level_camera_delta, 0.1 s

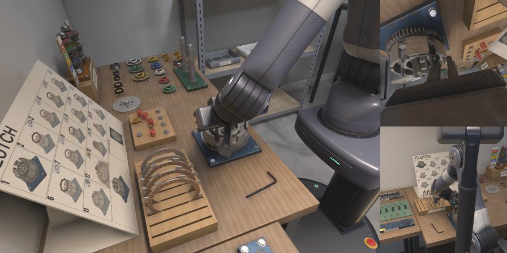R 18 382 475, -27 76 60, -95 -9 -31, 19. Base. Camera 1344, -5 63 78, 100 8 0

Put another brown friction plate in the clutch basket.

R500490500500500500508 B500500500
